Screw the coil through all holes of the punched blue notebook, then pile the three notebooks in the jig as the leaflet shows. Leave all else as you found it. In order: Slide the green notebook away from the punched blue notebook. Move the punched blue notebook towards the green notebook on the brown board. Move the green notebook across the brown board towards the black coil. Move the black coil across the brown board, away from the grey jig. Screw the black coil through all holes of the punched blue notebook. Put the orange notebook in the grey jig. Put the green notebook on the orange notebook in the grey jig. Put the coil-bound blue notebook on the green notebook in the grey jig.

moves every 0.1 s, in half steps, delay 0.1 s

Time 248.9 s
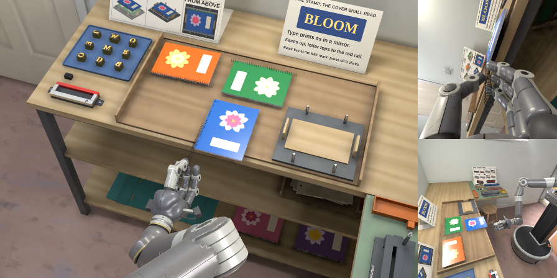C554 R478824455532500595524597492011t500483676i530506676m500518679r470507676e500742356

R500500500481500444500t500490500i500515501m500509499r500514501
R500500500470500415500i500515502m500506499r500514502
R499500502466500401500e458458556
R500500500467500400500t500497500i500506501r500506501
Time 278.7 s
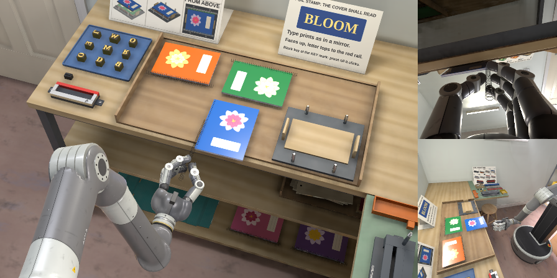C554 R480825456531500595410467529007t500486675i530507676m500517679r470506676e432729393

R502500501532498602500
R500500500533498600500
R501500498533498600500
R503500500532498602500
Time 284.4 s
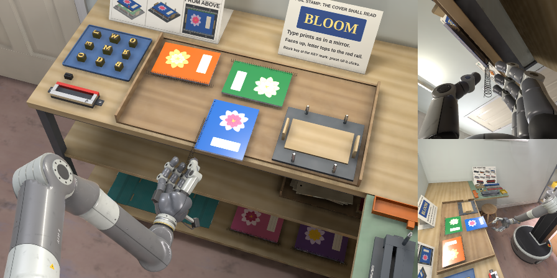C554 R480824456529500596441578518028t500473676i530525678m500525678r470524678e408740392

R500502497468502398500e445540479
R500502497471502405500
R500502497482502442500
hold
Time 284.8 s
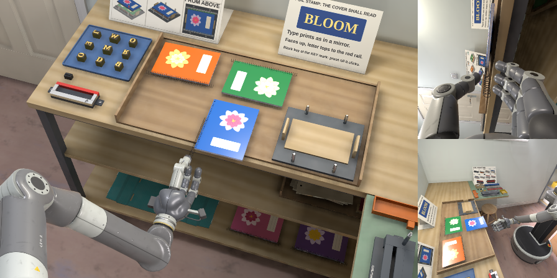C554 R480824456529500596512599496028t500473676i530525678m500525678r470524678e396749387

hold
hold
hold
hold
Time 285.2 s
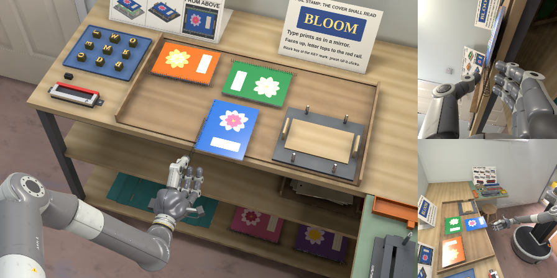C554 R480824456530500595520598494028t500473676i530525678m500525678r470524678e395750387

Rt500505500i500495500m500496500r500496500
hold
R501500498502500504500i500494500m500496500r500496500
R501500498502500507500t500505500i500494500m500496500r500496500
R500500500504500514500t500505500i500494500m500496500r500496500
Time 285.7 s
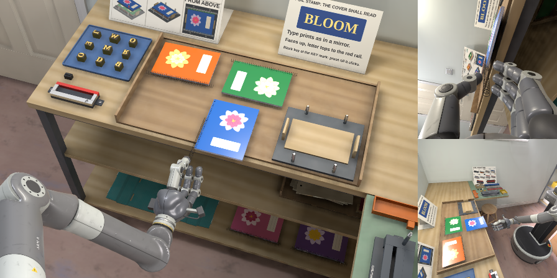C554 R480825456530500595518598495020t500478676i530519678m500521678r470520678e395750387

R499500502509500527500i500494500m500496500r500496500
R500500500518500558500t500505500i500494500m500496500r500496500e533472516
R500500500527500588500t500505500i500494500m500496500r500496500
R502500501531500599500t500505500i500494499m500496500r500496500
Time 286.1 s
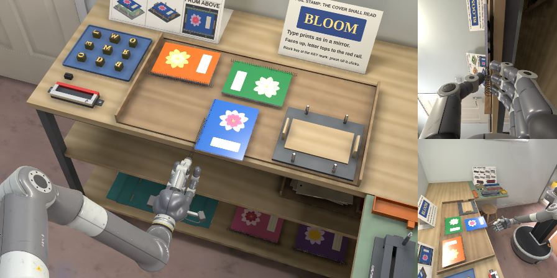C554 R480825456530500595484599505011t500483676i530513678m500517678r470516678e398746389

R502500501533500600500t500499500i500495500m500501500r500496500
R502500501533500600500r500495500e567464515
R502498501533498600500i500498500
R502498501533498603500r500495500
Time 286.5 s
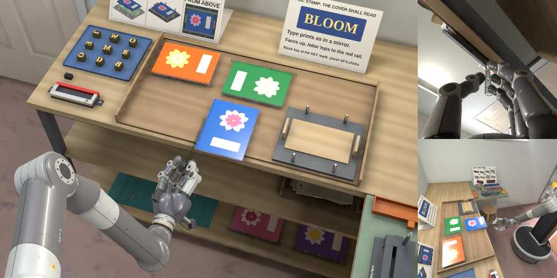C554 R480825456531500595421556526012t500483676i530507678m500518678r470511678e411738392

R500500503532498602500t500503499i500498499m500498500r500500499
R500500503533498600500t500507498i500497499m500496499r500499499
R500500500533498600500t500505500i500499500m500495500r500498500
R500500500532498602500t500501500m500499500r500500501
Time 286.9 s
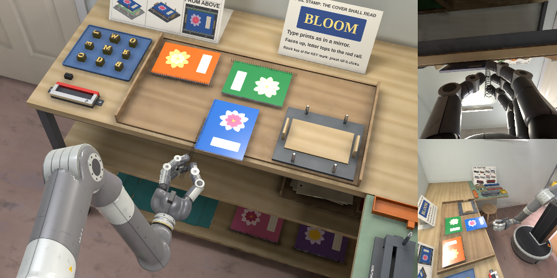C554 R480825457531500595408477530009t500484676i530505678m500517678r470509677e427731394

R502500501533498600500t500503499i500499500m500496499r500499500
R502500501533498600500t500507496i500497498m500494497r500498498
R502500501533498600500t500508496i500496498r500497498
R500500500532498602500t500509497i500496499m500493498r500496499
